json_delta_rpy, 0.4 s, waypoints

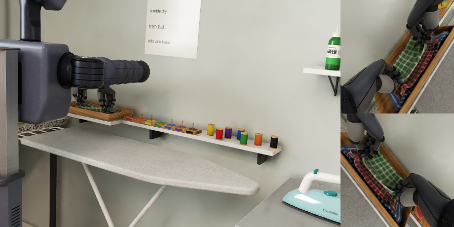R 642 50 1018, 3 -1 -100, 99 14 3, 0, tips 18 51 120, 21 60 127, 4 50 123, -13 50 122, -28 51 110. L 674 215 1018, 4 -1 -100, -82 57 -3, 0, tips 16 -51 120, 24 -57 126, 5 -54 125, -13 -49 122, -28 -52 110. Base. Camera -1102 -988 1403, 92 35 -19, 37 -93 7

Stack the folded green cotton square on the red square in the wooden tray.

{"right": {"position": {"x": -4.0, "y": 0.6, "z": -4.5}, "rotation": {"roll": 1.2, "pitch": 4.0, "yaw": 0.0}, "thumb": {"thumb_x": 1.0, "thumb_y": 19.0, "thumb_z": -11.0}, "index": {"index_x": -2.0, "index_y": -23.0, "index_z": -10.0}, "middle": {"middle_x": 1.0, "middle_y": -4.0, "middle_z": -2.0}, "ring": {"ring_x": 0.0, "ring_y": 1.0, "ring_z": 0.0}, "little": {"little_x": 0.0, "little_y": 1.0, "little_z": 0.0}}, "left": {"position": {"x": -4.5, "y": 0.8, "z": -3.2}, "rotation": {"roll": 0.9, "pitch": 3.7, "yaw": 0.1}, "thumb": {"thumb_x": 3.0, "thumb_y": -19.0, "thumb_z": -10.0}, "index": {"index_x": -4.0, "index_y": 19.0, "index_z": -8.0}, "middle": {"middle_x": 0.0, "middle_y": 8.0, "middle_z": -3.0}, "ring": {"ring_x": 0.0, "ring_y": -2.0, "ring_z": 0.0}, "little": {"little_x": 0.0, "little_y": -1.0, "little_z": 0.0}}}
